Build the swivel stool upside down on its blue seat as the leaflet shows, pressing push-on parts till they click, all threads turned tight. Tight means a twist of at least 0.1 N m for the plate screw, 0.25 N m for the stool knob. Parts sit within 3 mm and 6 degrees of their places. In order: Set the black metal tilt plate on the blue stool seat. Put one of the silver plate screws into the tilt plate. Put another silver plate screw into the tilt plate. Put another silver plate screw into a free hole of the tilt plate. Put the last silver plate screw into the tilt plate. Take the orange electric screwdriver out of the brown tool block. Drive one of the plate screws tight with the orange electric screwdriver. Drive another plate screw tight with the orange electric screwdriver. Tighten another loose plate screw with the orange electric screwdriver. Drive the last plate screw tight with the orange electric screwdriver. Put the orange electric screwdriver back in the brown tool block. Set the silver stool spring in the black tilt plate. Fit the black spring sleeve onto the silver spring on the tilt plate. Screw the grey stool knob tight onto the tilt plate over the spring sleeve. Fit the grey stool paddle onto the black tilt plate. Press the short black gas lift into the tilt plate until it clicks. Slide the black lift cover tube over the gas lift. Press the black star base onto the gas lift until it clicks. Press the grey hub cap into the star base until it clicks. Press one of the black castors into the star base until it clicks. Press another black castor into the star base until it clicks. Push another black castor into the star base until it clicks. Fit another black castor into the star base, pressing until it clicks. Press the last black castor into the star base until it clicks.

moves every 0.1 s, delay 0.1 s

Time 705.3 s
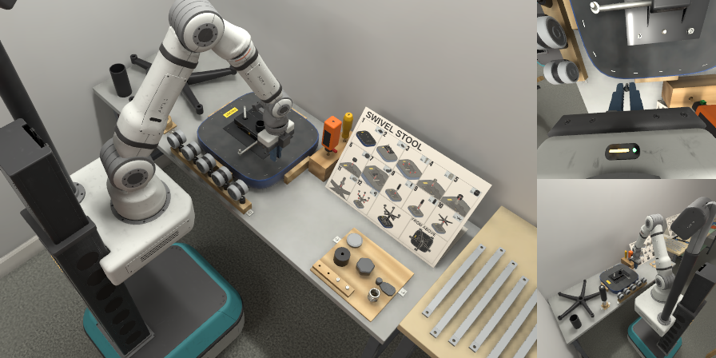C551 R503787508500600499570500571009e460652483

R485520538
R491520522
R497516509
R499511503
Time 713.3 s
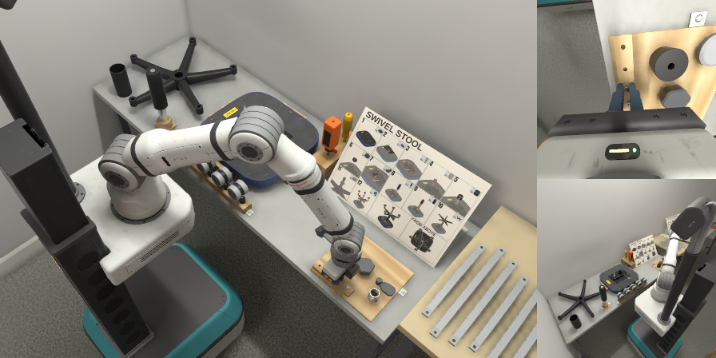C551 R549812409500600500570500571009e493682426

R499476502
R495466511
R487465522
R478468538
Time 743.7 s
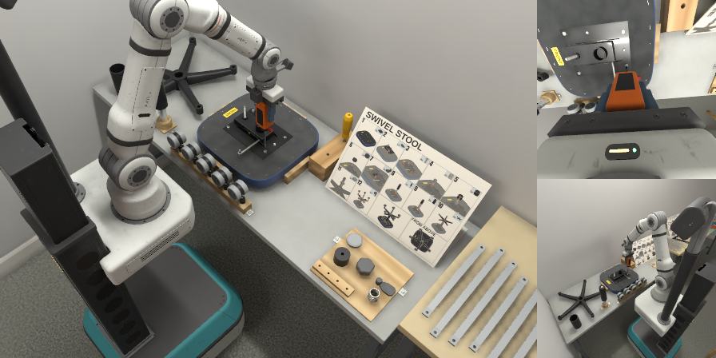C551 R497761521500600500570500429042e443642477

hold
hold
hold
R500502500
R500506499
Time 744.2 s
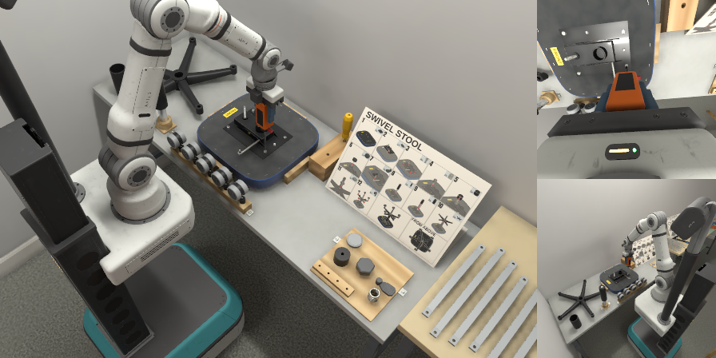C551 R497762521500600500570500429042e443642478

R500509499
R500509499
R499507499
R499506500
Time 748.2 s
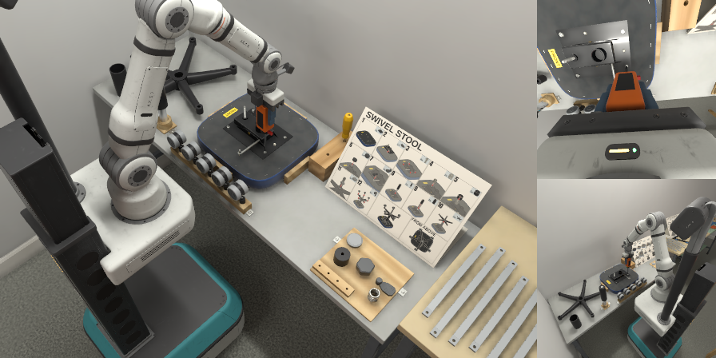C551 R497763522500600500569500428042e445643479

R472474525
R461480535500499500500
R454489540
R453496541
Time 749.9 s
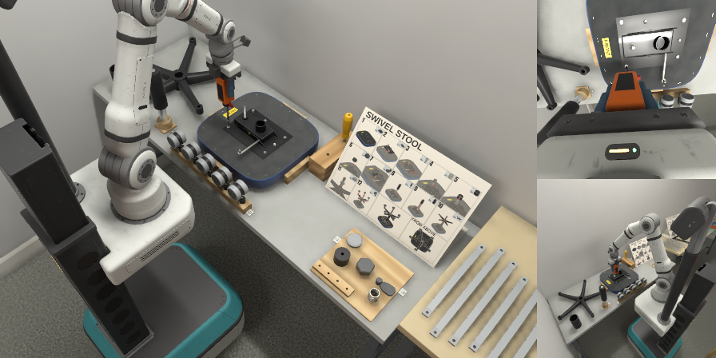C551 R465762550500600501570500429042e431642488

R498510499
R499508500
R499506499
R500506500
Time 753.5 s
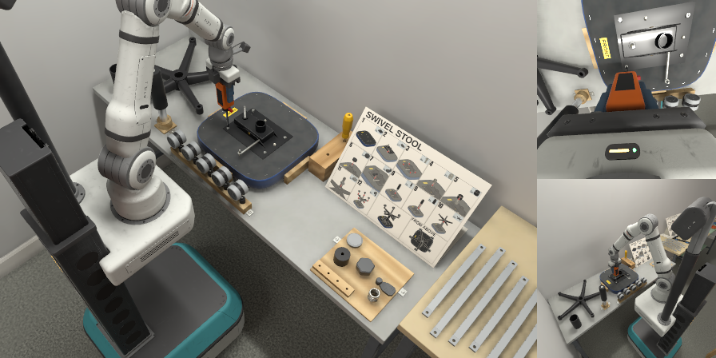C551 R465767549500600501568500427042e432644491

hold
hold
hold
R500493500500502500500
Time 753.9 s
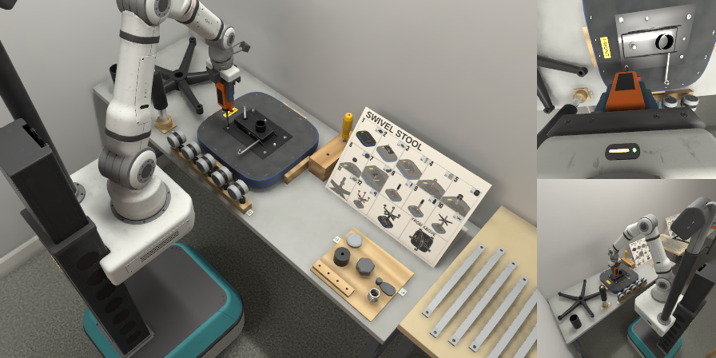C551 R465767550500600500569500428042e433644491

R501485501500499500500
R503472506
R508464513
R518475528
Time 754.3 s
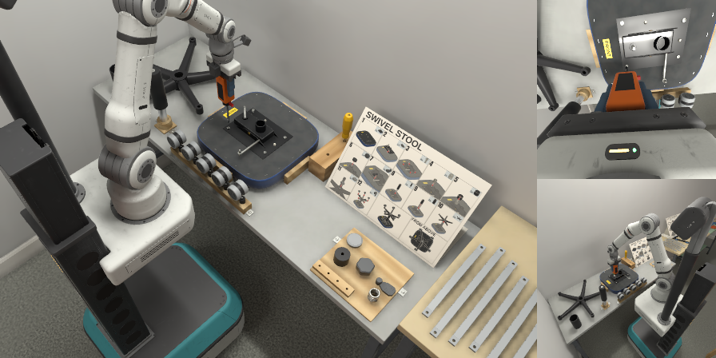C551 R466758552500600500569500428042e431642488

R530487541
R540499541
R543506534
R535512521
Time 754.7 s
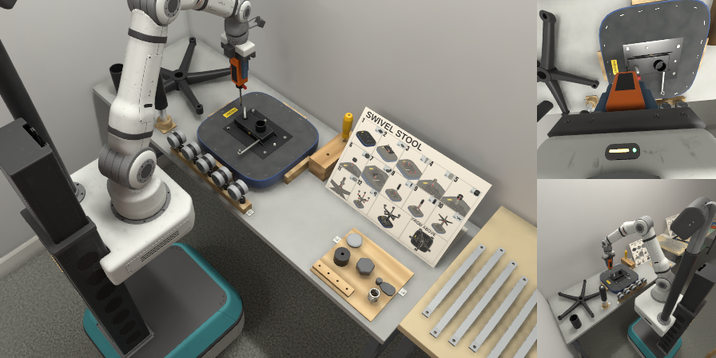C551 R478755566500600500569500428042e437648496

R522516511
R509514504
R503509501
R500504500
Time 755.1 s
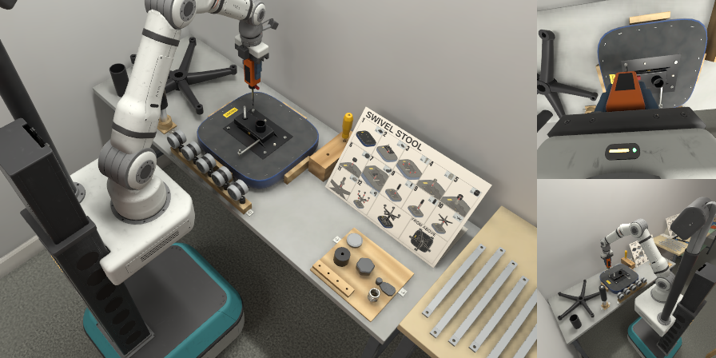C551 R486761570500600500569500428042e444654503

hold
hold
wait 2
R499501500
R498506500
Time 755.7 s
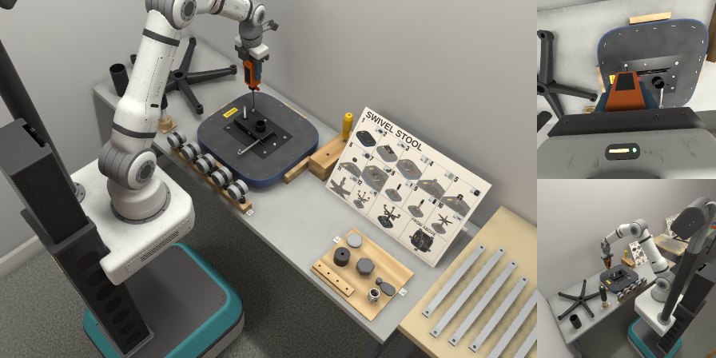C551 R486762570500600500569500428042e444655504

R498510500
R499509500
R500507500
R499506499
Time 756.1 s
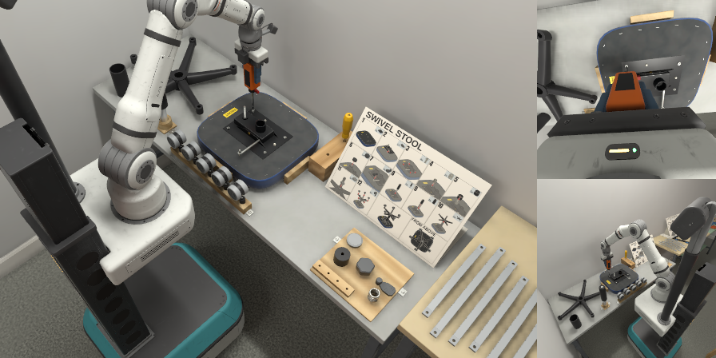C551 R486765570500600500569500428042e444656505

R500507499
R500508499
R500509499
R499509500500501500500
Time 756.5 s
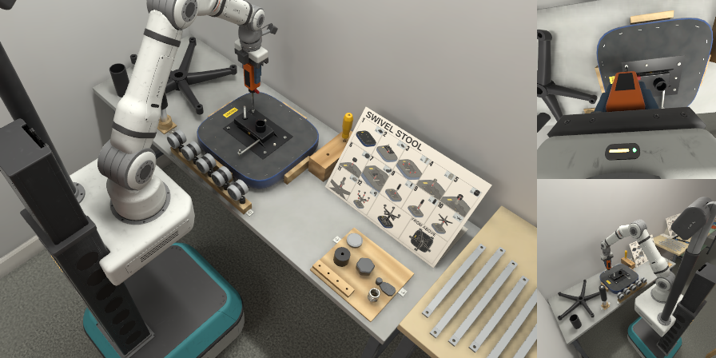C551 R486765570500600501569500428042e445656505

R499510500
hold
hold
R500509499
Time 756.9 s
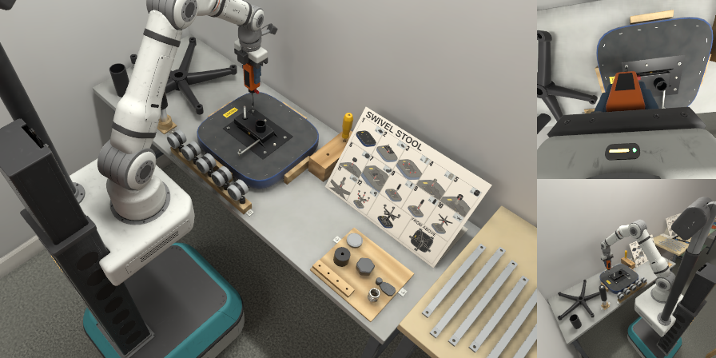C551 R486765570501600501569500427042e445656505

hold
R500509500500501500500
R500510500
hold
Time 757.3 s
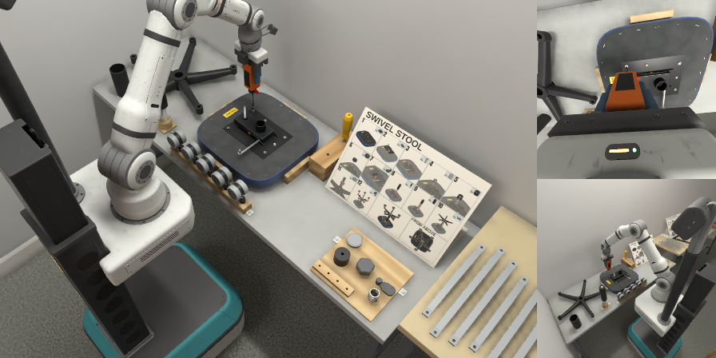C551 R486765570501600501568500427042e445656505

hold
R500509499500501500500
hold
R500509500
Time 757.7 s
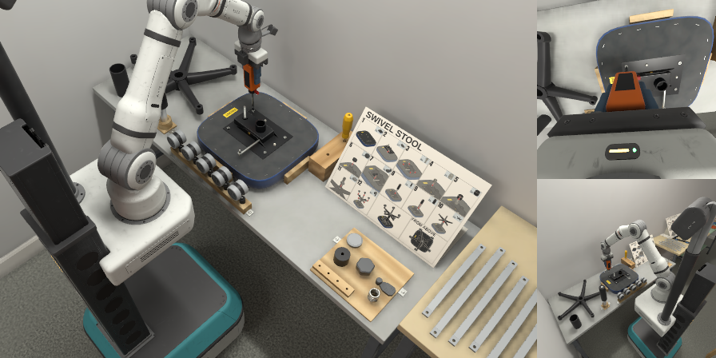C551 R486766570501600501568500426042e445656506

R500509500
hold
R500510500500501500500
hold
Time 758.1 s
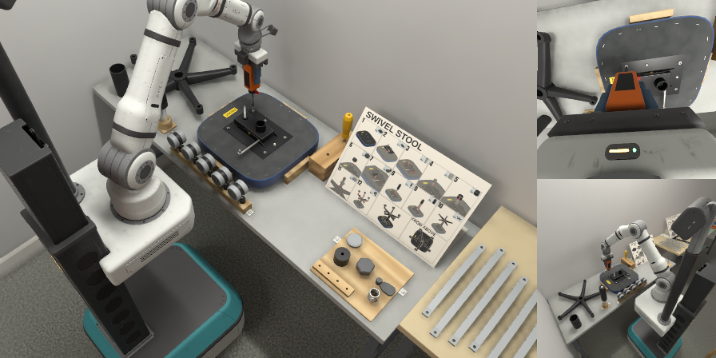C551 R486766570501600501568500426042e445656506

hold
hold
hold
hold
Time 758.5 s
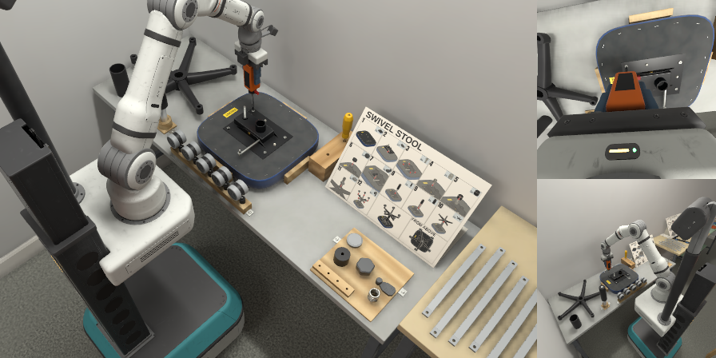C551 R486766570501600500567500426042e445656506

R500509500500501500500
hold
R500510500
hold
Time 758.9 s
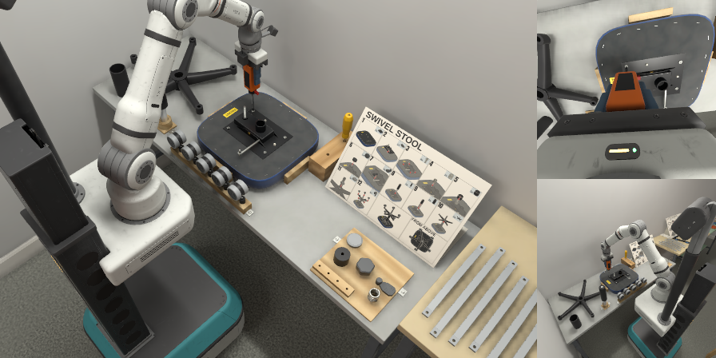C551 R486767570501600500566500425042e445657506

hold
R500510499500501500500
R501500501500501500500
hold
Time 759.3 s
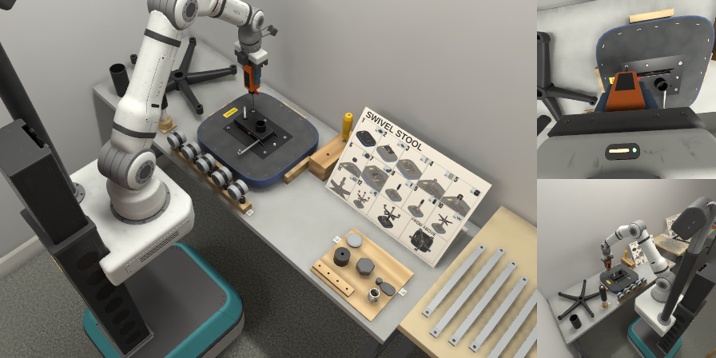C551 R486767570501600500568500426042e445657506

hold
hold
hold
R500493500500501500500
R501485499500500500500
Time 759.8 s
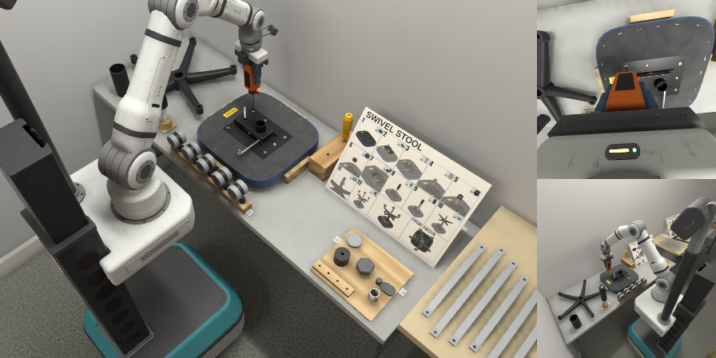C551 R486767571500600500568500427042e445657506

R507472494
R516460486501500499500
R529467474
R540477465
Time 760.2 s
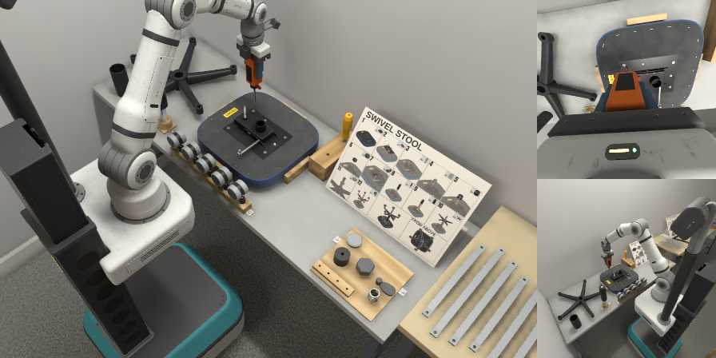C551 R489758568501600500569500427042e444653502

R546483459
R548486457
R548491457500499500500
R549494457
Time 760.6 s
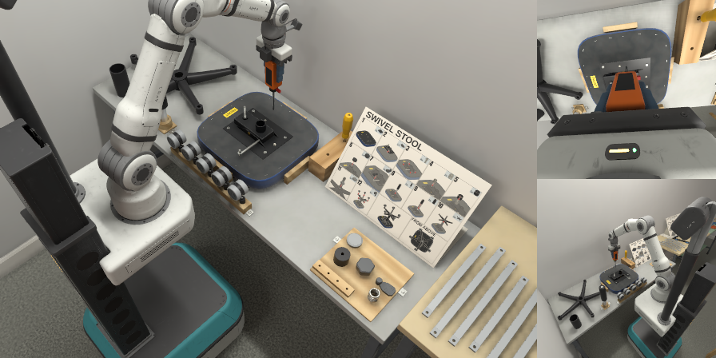C551 R506750553501600501569500427042e449650492

R549497456
R549500456
R549504456
R548507457
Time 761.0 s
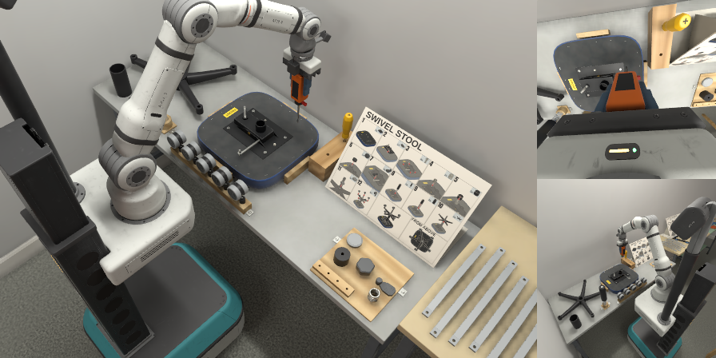C551 R526749535500600501569500428042e458652486

R544513461
R538519467500499500500
R526521477
R514519487
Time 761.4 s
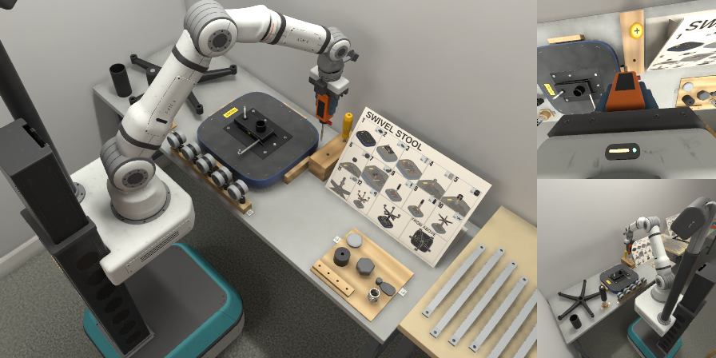C551 R544754519500600501570501428042e469657481

R504514495
R501509499
R500504500
hold
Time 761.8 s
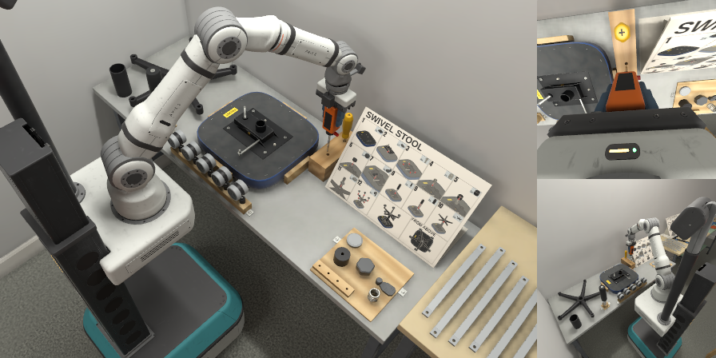C551 R548761516500600501570500429042e473660481

hold
hold
hold
R501502502499499500500
R503507504
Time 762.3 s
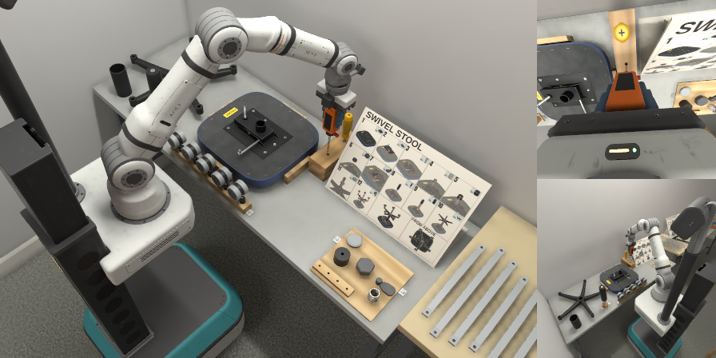C551 R548761516500600501570500429042e473661481

R502515503
R501522501
R499527500
R499529500
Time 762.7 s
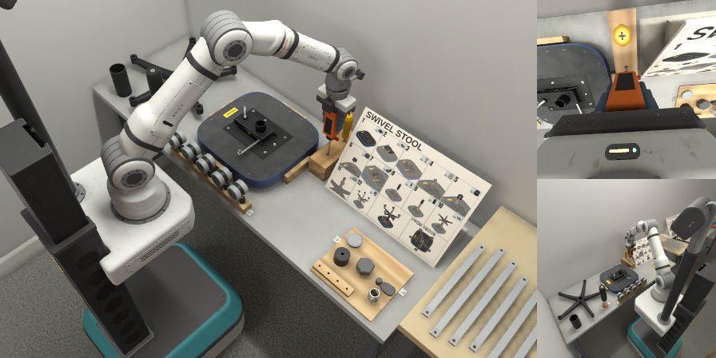C551 R549768517500600500571500429042e476664482

R499524500
R500517499
R500511499
R500509500
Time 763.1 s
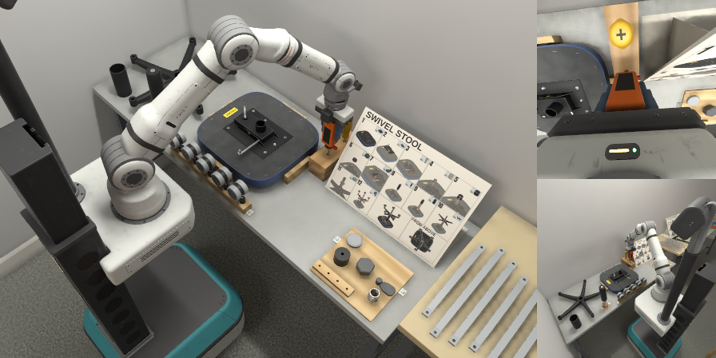C551 R549778517500600500571500429042e479668484

R499507500
R499504500
hold
hold
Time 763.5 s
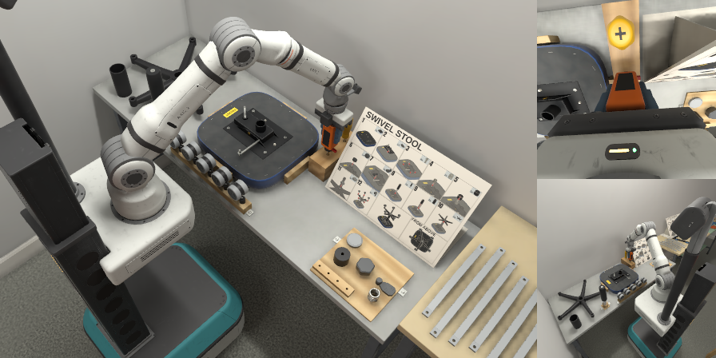C551 R549780517501600500571500429042e480669485

R500501500500500500520
hold
hold
R500501500
hold
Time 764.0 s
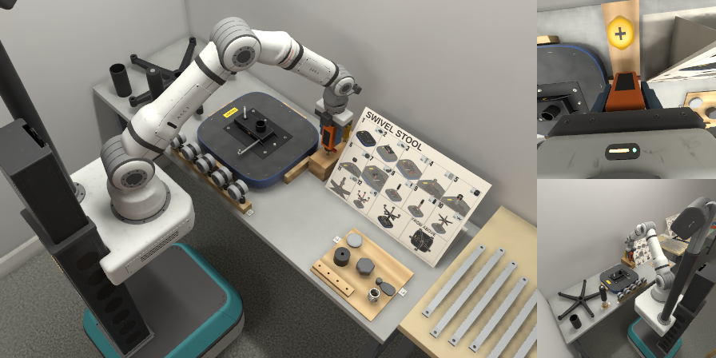C551 R549781517500600500571500429055e480669485

hold
hold
hold
R500486500
R500471500
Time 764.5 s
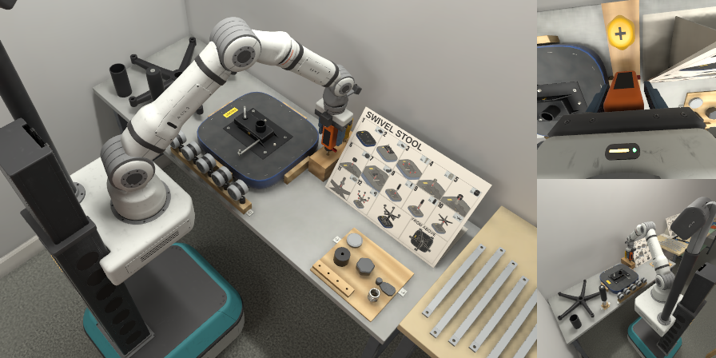C551 R549779517500600500571500429062e480669485

R500451500
R500443498
R502448490
R504463478500500501488
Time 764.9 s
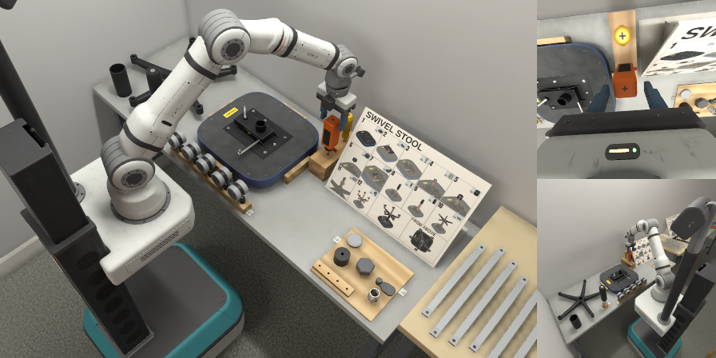C551 R549761517501600500571500429062e475662482

R509481459
R512493444
R513504435
R513510434
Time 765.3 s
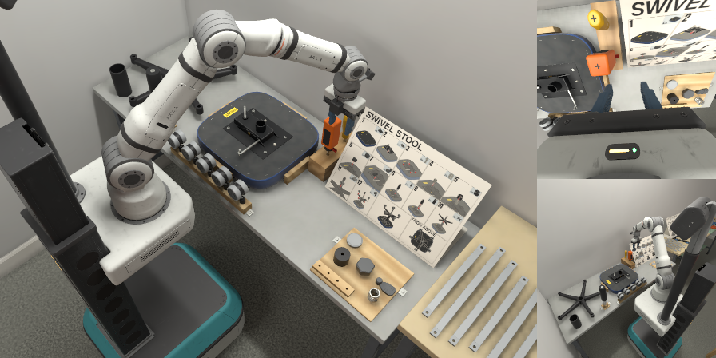C551 R552754499500600500571500429050e473658474

R513516434
R512519434
R512522435
R512524437
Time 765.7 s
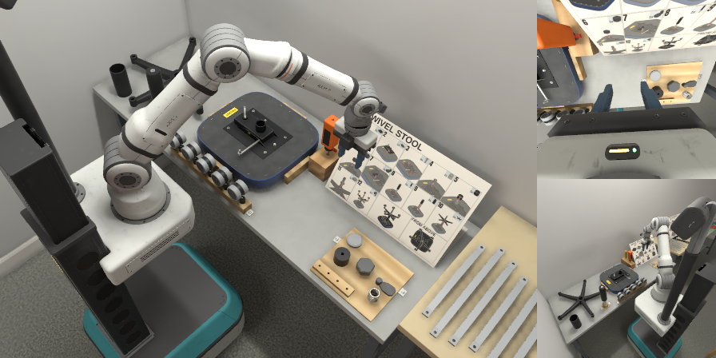C551 R558761472500600501571500429050e476658462

R512527438
R513527438
R512528438
R512528438
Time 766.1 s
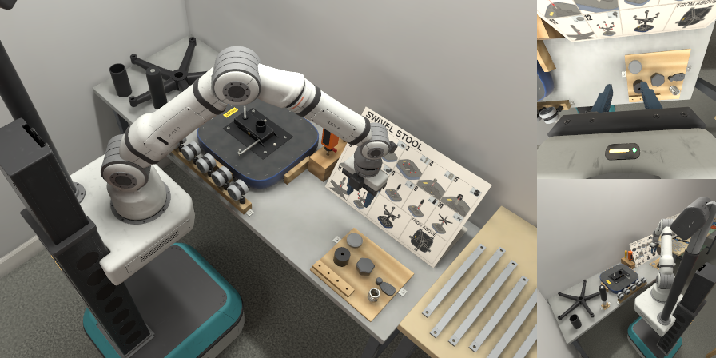C551 R563773444500600500571500429050e485666448

R512528438
R513528438
R513529439
R512530440
